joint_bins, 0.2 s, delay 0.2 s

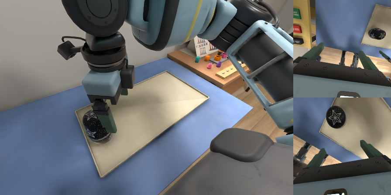R joints 147 30 -82 113 109 -98 35, 451 -92 174, 1 1 -100, 78 -63 0, 110. L joints 165 44 -81 102 -56 115 -112, 445 221 325, 0 0 -100, 0 -100 0, 110. Torso joints 177. Base. Head -34 45. Camera 255 -46 398, 59 -39 -71, -56 -83 0

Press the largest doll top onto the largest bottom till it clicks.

128 128 127 128 128 129 128 255 128 128 128 128 128 128 128 255 128 128 128 128 128 128
